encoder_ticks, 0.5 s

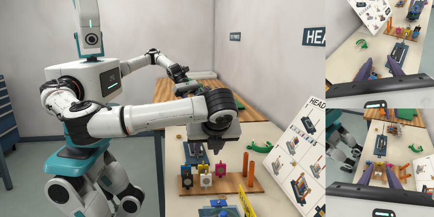R joints 87 47 -78 57 -56 96 -87, 543 -263 150, -12 65 -75, 98 18 0, 48. L joints 111 58 -113 121 -103 35 25, 518 114 146, 52 -52 -68, -72 -69 -2, 57. Torso joints 294. Base. Camera 544 -896 489, -19 93 -30, 98 18 -6
3038,2586,1159,2693,1414,3142,1062,48,3306,2707,758,3424,878,2448,2333,57,294,0,0,2048

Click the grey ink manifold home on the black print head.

3036,2586,1158,2693,1413,3140,1061,48,3130,2761,928,3202,1360,2589,1576,54,296,0,0,2048
